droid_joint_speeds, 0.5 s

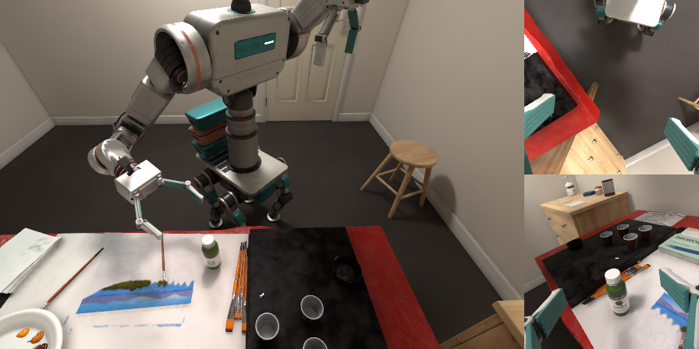R joints -34 23 56 129 -108 61 -57, 405 -548 162, 92 18 -35, 19 -98 0, 127. L joints 136 -3 -99 65 -91 122 -154, 492 -54 456, 0 0 -100, 0 100 0, 144. Torso joints 242. Camera 821 -686 643, -52 54 -66, 73 69 0

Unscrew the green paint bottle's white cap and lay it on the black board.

[0.17, -0.07, -0.34, -0.28, -0.04, -0.16, -0.25, 0.38, 0.00, 0.00, 0.00, 0.00, 0.00, 0.00, 0.00, 0.00, -0.001]
